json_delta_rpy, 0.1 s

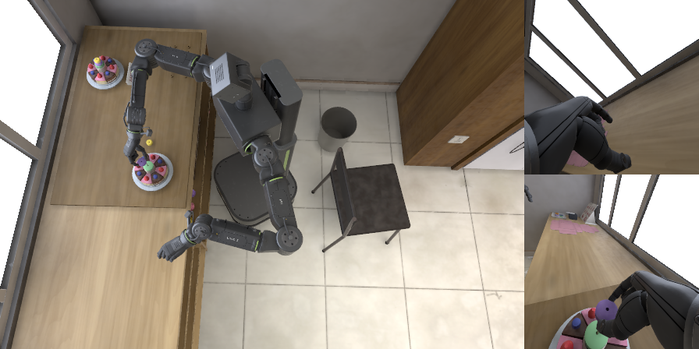R 499 -88 970, -11 42 -90, 97 25 0, 19, tips 12 17 104, 12 60 105, 6 38 53, -8 35 47, -18 35 43. L 542 330 1045, 38 2 -93, -92 -5 -38, 36, tips 12 -5 105, 12 -72 105, 5 -36 62, -8 -33 55, -18 -33 50. Base. Camera 359 643 2434, -18 -28 -94, -88 48 2

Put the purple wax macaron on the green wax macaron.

{"right": {"grip": 0.05}, "left": {"position": {"x": -0.3, "y": -0.3, "z": 0.2}}}
